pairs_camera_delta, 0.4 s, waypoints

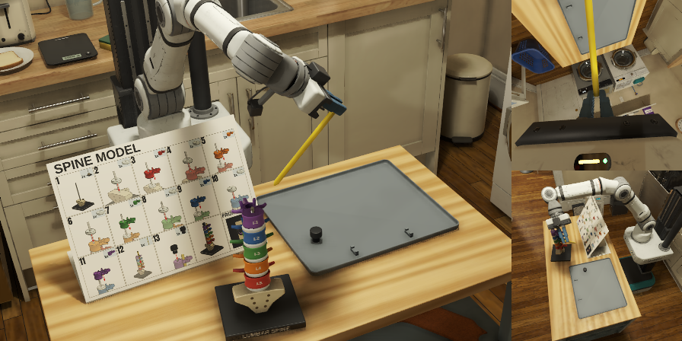R 154 -123 1405, 68 29 67, -34 -69 64, 10. Base. Camera 1893, -6 -84 -54

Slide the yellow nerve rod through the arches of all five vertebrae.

position x=-104 y=-38 z=-95 rotation rx=+0.1 ry=+18.4 rz=-16.6 grip=-10
